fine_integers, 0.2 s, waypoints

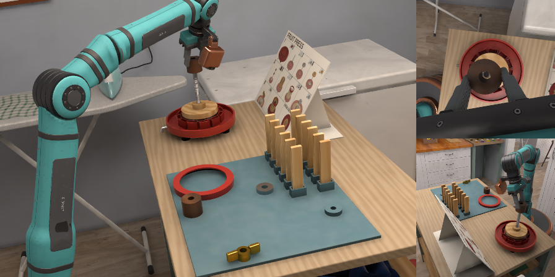R 573 537 255, -18 37 -91, 90 45 0, 49. Base. Camera 486 -1265 820, 5 90 -43, 99 -11 -11
57250,53663,25532,-14566,-23528,-3106,4908,0,0,0

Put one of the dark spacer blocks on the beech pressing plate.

57211,53620,22241,-14567,-23539,-3097,3922,-3,-6,0
